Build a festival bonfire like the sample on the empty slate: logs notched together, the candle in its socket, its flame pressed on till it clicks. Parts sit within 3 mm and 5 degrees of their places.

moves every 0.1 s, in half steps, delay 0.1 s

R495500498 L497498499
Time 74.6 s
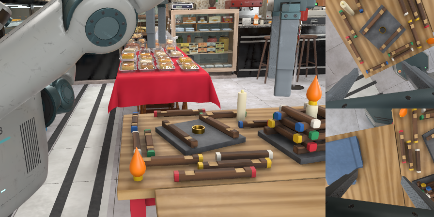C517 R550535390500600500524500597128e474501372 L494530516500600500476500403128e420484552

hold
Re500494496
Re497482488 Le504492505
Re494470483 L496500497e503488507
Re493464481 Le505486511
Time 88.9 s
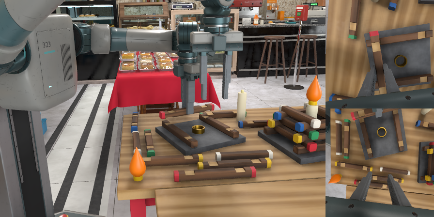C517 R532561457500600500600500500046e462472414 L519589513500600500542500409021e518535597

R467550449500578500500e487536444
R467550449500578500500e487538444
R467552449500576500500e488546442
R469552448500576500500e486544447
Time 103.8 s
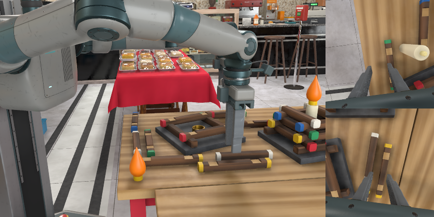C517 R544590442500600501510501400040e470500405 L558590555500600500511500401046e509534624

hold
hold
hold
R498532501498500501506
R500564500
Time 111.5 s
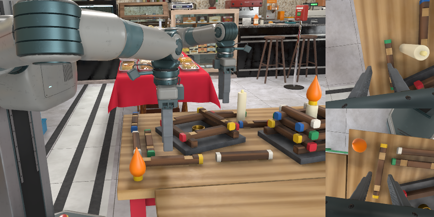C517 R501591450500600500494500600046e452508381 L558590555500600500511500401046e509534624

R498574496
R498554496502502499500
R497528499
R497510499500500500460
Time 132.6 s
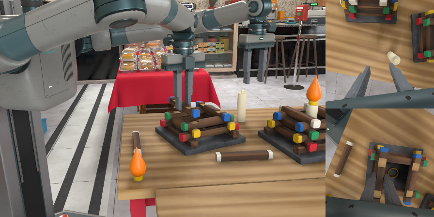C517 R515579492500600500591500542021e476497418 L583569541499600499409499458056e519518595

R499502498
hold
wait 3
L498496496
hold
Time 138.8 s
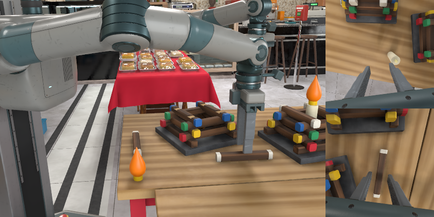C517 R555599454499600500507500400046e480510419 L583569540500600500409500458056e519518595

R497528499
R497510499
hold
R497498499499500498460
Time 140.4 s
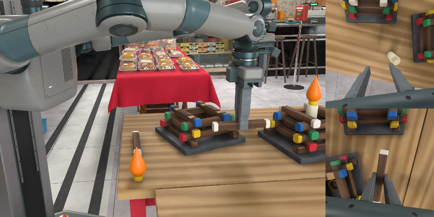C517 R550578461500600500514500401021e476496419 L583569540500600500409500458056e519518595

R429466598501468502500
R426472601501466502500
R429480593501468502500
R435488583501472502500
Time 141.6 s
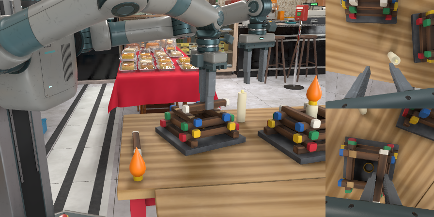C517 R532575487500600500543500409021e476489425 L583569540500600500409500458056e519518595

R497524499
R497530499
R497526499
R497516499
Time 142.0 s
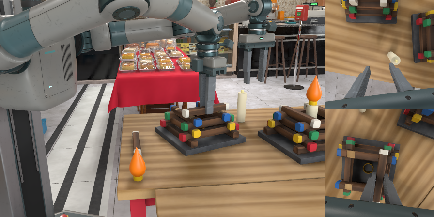C517 R532580487500600500543500410021e477492425 L583569540500600500409500458056e519518595

R497506499500502500525
hold
hold
hold
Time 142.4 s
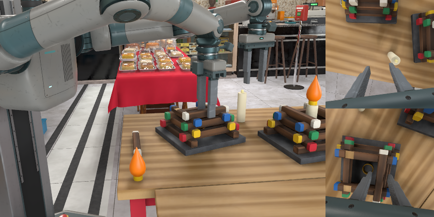C517 R532581487499600500542500409046e477493425 L583569540500600500409500458056e519517595

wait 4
R497494499
R496474497
R492452497502496499500
R468440493501480497500e481466483
R438444491500460500500e471464467
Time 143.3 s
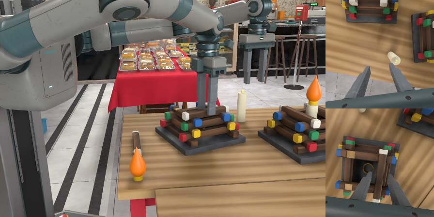C517 R532578487500600500542500409046e476491425 L583569540500600500409500458056e519518595

R411464489500444500500e470474455
R398486486500436500500e470488446
R391500485500432500500e471498443
R391508485501430502500e475504446
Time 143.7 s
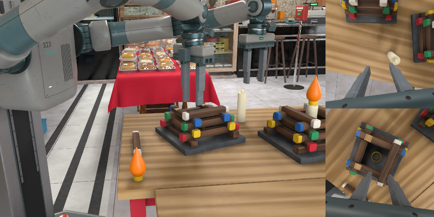C517 R516571485501600500571499429046e469484414 L583569540500600500409500458056e519518595

R389520486499430503500
R391534485499430503500
R392554487501432502500
R397566487501436502500
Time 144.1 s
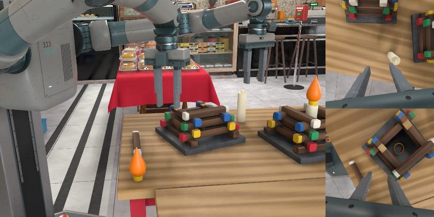C517 R497575483501600500594499466046e465487406 L583569540500600500409500458056e519517595

R403568486501440502500
R414562487501446502500e501540478
R431548490499458503500e502528486
R451534494499470503500
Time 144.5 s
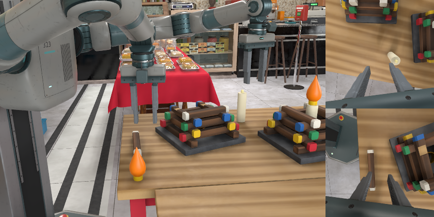C517 R481587480501600500600499501046e465493401 L583569540500600500409500458056e519518595

R471518498500482500500
R486508498500492500500 L497498499
hold
hold
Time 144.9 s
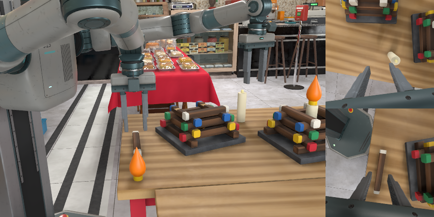C517 R476590480501600500599499512046e466495401 L583569540500600500409500458056e519518594

hold
R498534501
R499566503501502502500
R498574501
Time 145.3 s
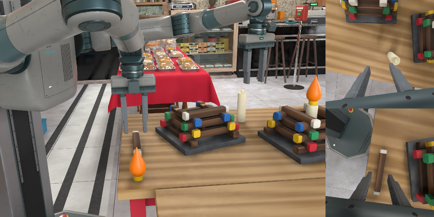C517 R476596480500600500599500512046e467499401 L583569540500600500409500458056e519518594

R500554500
R498528501
R498510501499500498460
R497502499499500498460
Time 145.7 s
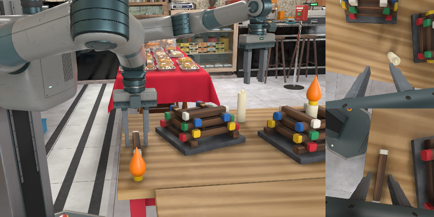C517 R477603480499600500599501511044e469504402 L583569540500600500409500458056e519518595

R497500499500500500460
R497500499500500500479
Re500496500
hold
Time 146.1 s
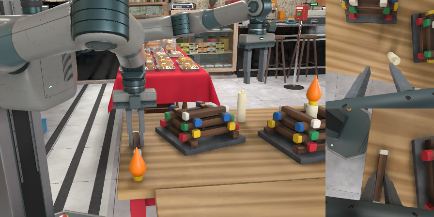C517 R477603480500600500599500511021e469504402 L583569540500600500409500458056e519518594

hold
hold
R497496499
R500474500
R504448503500504500500
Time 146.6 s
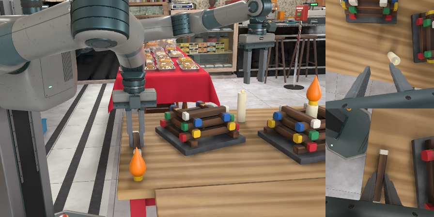C517 R476603480499600500599501511021e469503402 L583569540500600500409500458056e519518594

R519418513500516500500
R538402524500532500500e491438518
R559398536500546500500e497432537
R572404546500558500500
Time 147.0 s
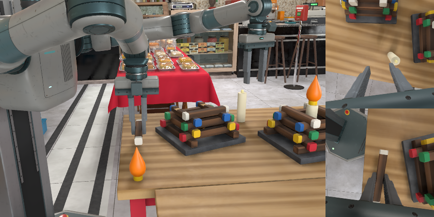C517 R481589483500600500600500499021e467492405 L583568540500600500409500458056e519518595

R580418553500564500500
R585434555499570498500
R588456556501572497500
R590472555501572497500
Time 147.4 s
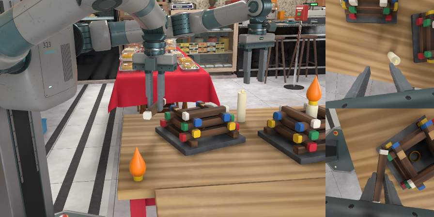C517 R496575492499600500591501459021e470485416 L583569540500600500409500458056e519518594

R590482555501572497500
R590486555499572498500
R584492551499568498500e527500582
R575500547499560498500
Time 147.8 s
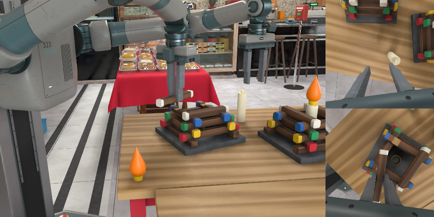C517 R510572501499600500569501427021e474484427 L583569540500600500409500458056e519518595

R553514533500544496500
R531524519500526496500
R513522505501512497500
hold
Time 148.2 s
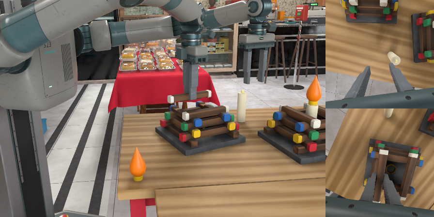C517 R522574508500600500543500410021e478486438 L583569540500600500409500458056e519518595

hold
hold
R498512501
R498526501
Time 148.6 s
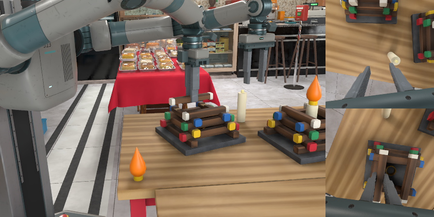C517 R522575508500600500542500409021e479486438 L583569540500600500409500458056e519518595

R498532501
R497528499500502500525
R497516499
hold
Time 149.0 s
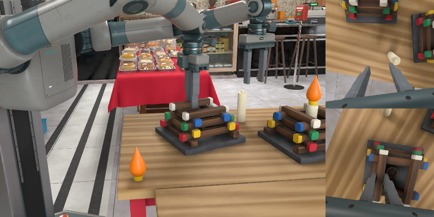C517 R522581508499600500542500409046e480489438 L583569540500600500409500458056e519518595

R497500499
R496494497 L495496498
R498474496 L481498489
R494452492 L466498480
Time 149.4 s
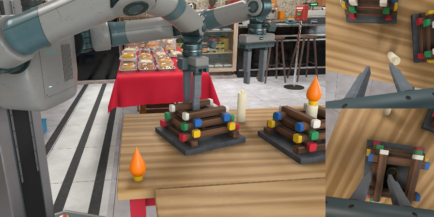C517 R522581508499600500542500409046e480489438 L583569540500600500409500458056e519518595

R483440468 L451498470
R467444440499500498520 L442498465
R452466412 L447500467
R444486396e457480403 L459502475e499502503
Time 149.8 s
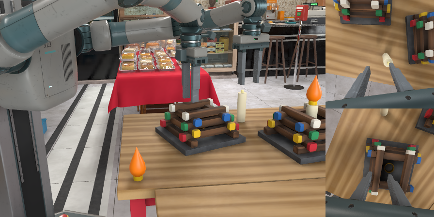C517 R519572502500600500542500409066e474482429 L575569535500600500409500458056e518519597

R440502391e452488399 L475502485
R441506388e448492399 L489500494500500500500
R439508389
R439508389
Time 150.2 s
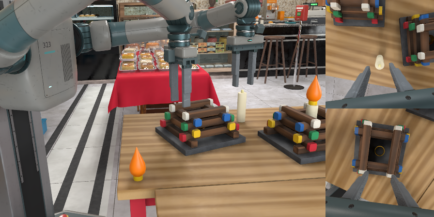C517 R509572482501600500542500409066e464480410 L571569533500600500409500458056e518519598

R439510389
R439510389
R439510389
R439510389e422518409 L497498499
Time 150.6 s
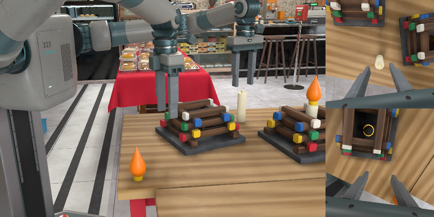C517 R498574463501600500542500409066e452482392 L571569533500600500409500458056e518519598

R441510388e415518412
R442510390e413522417
R443512398e414526425
R450512408e422528437
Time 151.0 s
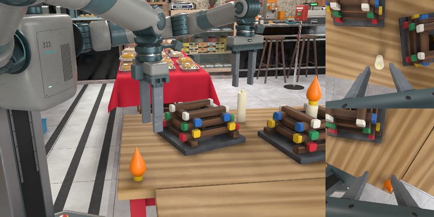C517 R488576443501600500542500409066e435486376 L571569533500600500409500458056e518519598

R461512430e440526453
R473512451e461522468
R483510473e482514484
hold
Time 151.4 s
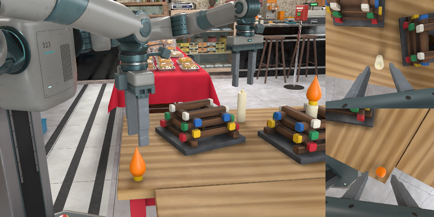C517 R482578431501600500542500409066e426490369 L571569532500600500409500458056e518519598

hold
hold
hold
hold
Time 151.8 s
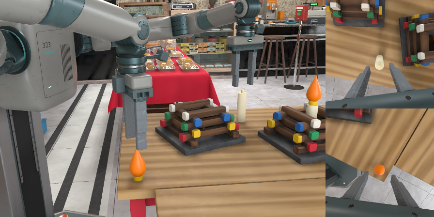C517 R481579430500600500542500409066e426490369 L571569533500600500409500458056e518519598

R499498503
L499498503
hold
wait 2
L499538503
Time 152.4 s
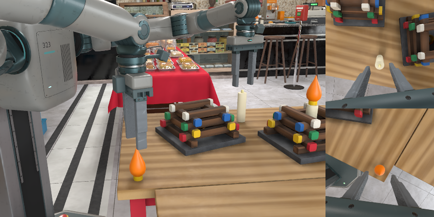C517 R481579430500600500542500409066e426490369 L571569533500600500409500458056e518519598

L497574504
L497584504
L499560503500500500500
L498530501
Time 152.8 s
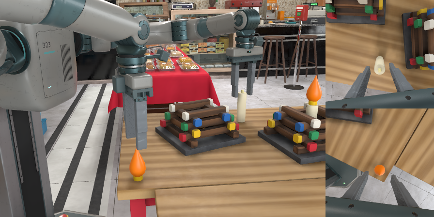C517 R481579430500600500542500409066e426490369 L571581533500600500409500458056e518524599

R498498501
hold
L499498503500500500460
L499498503500500500460
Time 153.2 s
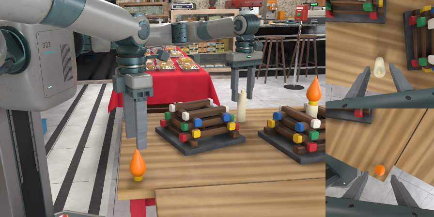C517 R481579430500600500542500409066e426490369 L571583533500600500409500458051e518526600

L498498501500500500460
L498498501500500500490
L498492501500500500490
L497472499500500500490
L491446495
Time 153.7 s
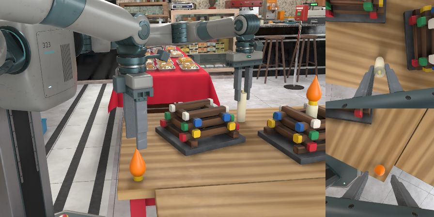C517 R481579430500600500542500409066e426490369 L571583533500600500409500458031e518526599

L474420481e502456486
L452406463
L433404447e499436478
L422410437e498432472
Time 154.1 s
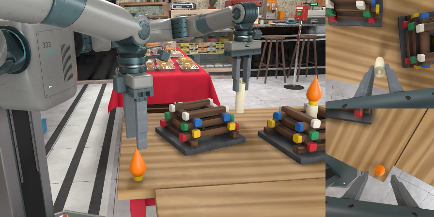C517 R481579430500600500542500409066e426489369 L566569529500600500409500458031e518517598

L416416433e496430469
L412420431e496428462
R498498501 L406438427e496438458
L402456422e498454453
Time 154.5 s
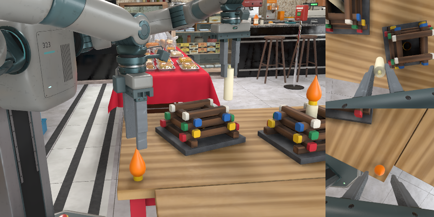C517 R481579430500600500542500409066e426489369 L553556519501600500409501458031e518507594

L397476418e501472446
L398492420
L412528431
L434562449
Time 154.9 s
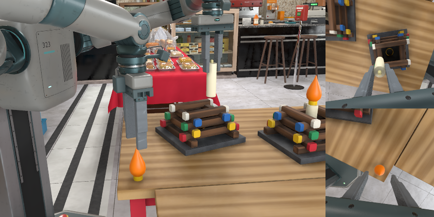C517 R481579430500600500542500409066e426489369 L534551503501600501409501458031e518500583

L460590472
L481598489
L493584499e508546503
L497562504
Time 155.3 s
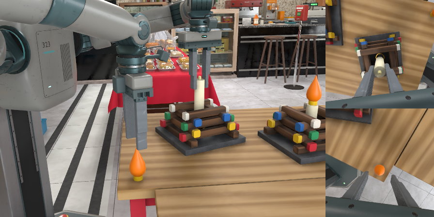C517 R481579430500600500542500409066e426489369 L527567497500600500409500458031e520509581

L499532503
hold
L498502501
hold
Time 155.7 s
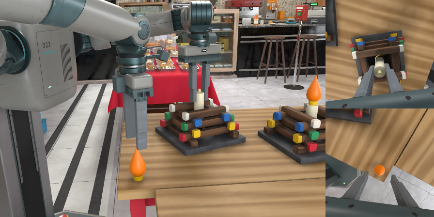C517 R481579430500600500542500409066e426489369 L527573497500600500409500458031e520511582

hold
R499532503 L499506503
R499564503 L499512503
R499588503501498502500 L499520503
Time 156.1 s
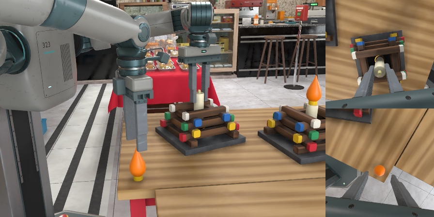C517 R481584430500600500542500409066e428492369 L527574497500600500409500458031e520512582

R500590504e531544501 L498520501
R497574504e525534502 L498522501
R497552504 L497520504
R497526504 L497514504
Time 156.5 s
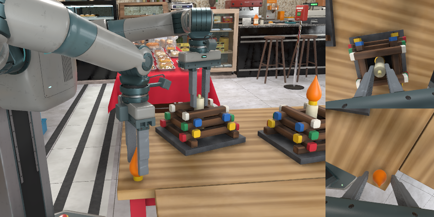C517 R481598430499600500542501409066e432499369 L527578497500600500409500458031e520514582

hold
hold
R498500501499500498460 L498502501500500500515
R500500500500500500460
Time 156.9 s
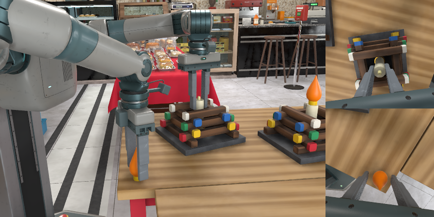C517 R481599430500600500542500409048e432499369 L527579497500600500409500458042e520515582

R498498501500500500460
R499498503500500500490
R499494503500500500490 L499494503
R499474503500500500490 L499474503
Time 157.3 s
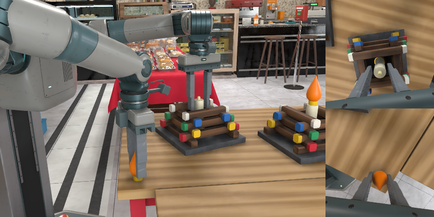C517 R481599430500600500542501409040e432500369 L527579497500600500409500458046e520515582

R503450507 L500450504
R515430528 L503426521
R532424554 L506420541
R549430576e565448562 L515442575
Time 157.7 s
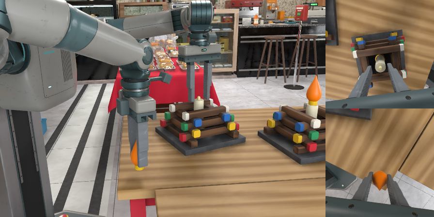C517 R483591433500600501542501409040e432496370 L527570499500600500409500458046e520512583

R560440591 L523474602
R564448598 L527502618e481506602
R564450598 L526516621
R561450597 L525522619
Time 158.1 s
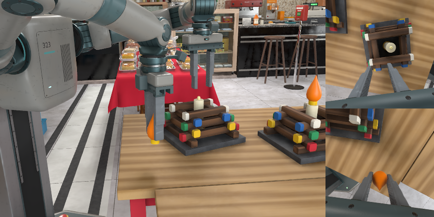C517 R495579451499600500542500409040e448486385 L532567519500600500409500458046e516510602

R561450597 L524522617
R561450597 L523522611
R563452596e561478593 L520520599
R563452596 L516516576
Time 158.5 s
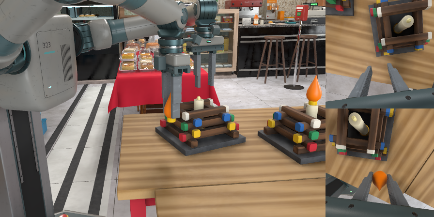C517 R505572466499600500542501409040e457483397 L537570537500600500409500458046e512513616

R562452595 L512510554
R562452595 L506504531
R561454593501500497500
R560464589
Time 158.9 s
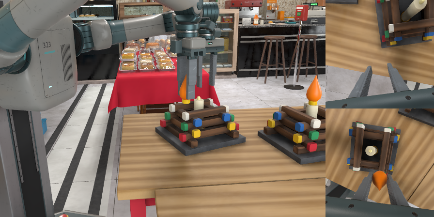C517 R517563483499600500542501409040e466480414 L539573546500600500409500458046e508516625

R552478582
R537500560
R521518535
R509518514
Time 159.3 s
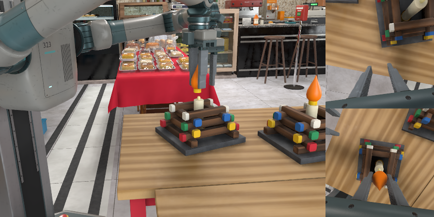C517 R526561497499600500542500409040e474481431 L539573547500600500409500458046e508516625

hold
hold
hold
hold
